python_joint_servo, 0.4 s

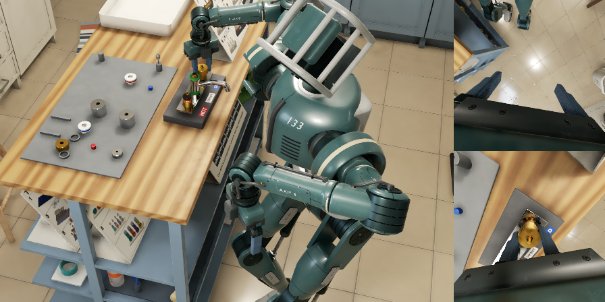R joints 92 135 -96 116 -93 86 67, 120 -575 83, 0 0 -100, -100 -8 0, 40. L joints -27 127 46 123 124 -82 54, 343 237 257, 0 0 -100, 0 100 0, 110. Torso joints 407. Base. Camera 769 1090 1485, -29 -64 -71, -91 41 0
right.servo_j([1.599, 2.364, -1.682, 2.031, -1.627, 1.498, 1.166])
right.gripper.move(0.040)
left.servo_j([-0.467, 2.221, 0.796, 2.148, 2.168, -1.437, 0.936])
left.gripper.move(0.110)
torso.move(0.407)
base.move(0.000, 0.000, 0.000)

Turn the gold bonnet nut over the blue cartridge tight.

right.servo_j([1.613, 2.366, -1.688, 2.033, -1.644, 1.501, 2.052])
right.gripper.move(0.032)
left.servo_j([-0.465, 2.223, 0.791, 2.150, 2.169, -1.431, 0.936])
torso.move(0.408)
